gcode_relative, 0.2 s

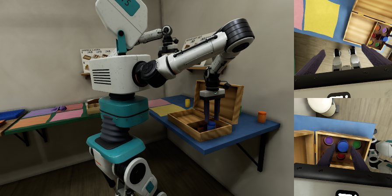R 375 -351 897, 0 0 -100, -91 42 0, 54. L 440 -18 1162, 0 0 -100, 0 -100 0, 128. Base. Camera -418 -677 1234, 67 70 -23, 71 -70 -8

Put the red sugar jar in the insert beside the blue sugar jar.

T1 G91 G1 X-4.4 Y-7.5 Z27.5 A-0.1 B0.3 C-3.0 S56.9
